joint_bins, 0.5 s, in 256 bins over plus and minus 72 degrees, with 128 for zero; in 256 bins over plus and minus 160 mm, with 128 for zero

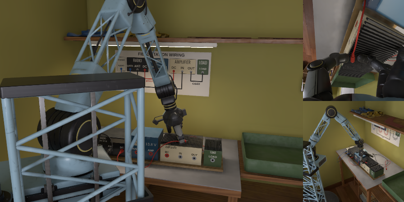R joints 53 32 -4 117 -31 22 -10, 369 -560 130, -6 -30 -95, 95 -30 4, 23, tips 0 -24 158, 30 125 157, 0 22 160, -30 125 157. Torso joints 540. Base. Camera -719 98 636, 88 -40 -24, -41 -91 1

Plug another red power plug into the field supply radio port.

128 129 127 128 128 127 128 39 128 128 128 128 128 128 128 128 128 128 128 128 128 128 128 128
